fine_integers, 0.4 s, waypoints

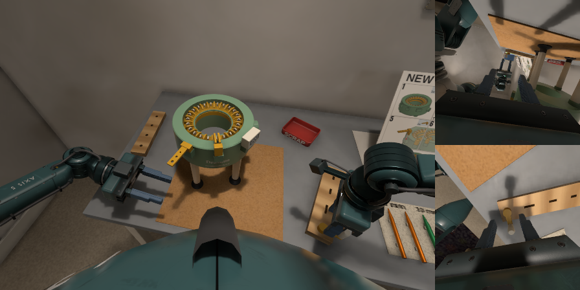R 292 -260 80, 1 -1 -100, 87 -49 1, 49. L 366 135 89, -22 -95 -24, 98 -22 0, 48. Base. Head 0 49. Camera 107 0 551, 66 0 -75, 0 -100 0
29203,-26023,8015,27053,15763,75,4879,36629,13477,8931,15653,12525,-12313,4832,0,0,0,-14,8537

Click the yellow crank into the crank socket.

29333,-25850,3189,27117,15807,99,3579,36660,13458,8916,15652,12525,-12315,4832,6,-4,0,-13,8531
